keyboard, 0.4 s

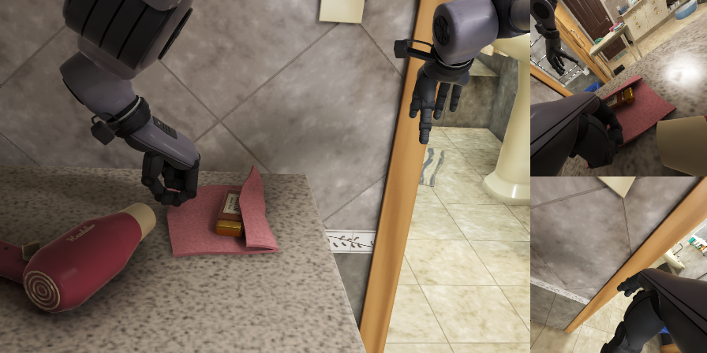R 300 400 1051, 0 100 0, 14 0 99, 96, tips 15 -12 123, 26 105 124, 5 106 125, -16 106 122, -40 102 103. L -98 487 856, 0 100 0, -98 0 -19, 0, tips 12 -54 103, 20 -38 103, 5 -44 64, -12 -42 57, -28 -40 52. Camera 506, 4 44 90, 100 -8 0

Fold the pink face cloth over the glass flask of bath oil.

L> d4 r4 thumb -6 29 15 index 3 -28 17 middle 0 1 6 ring 0 1 6 little 0 2 4
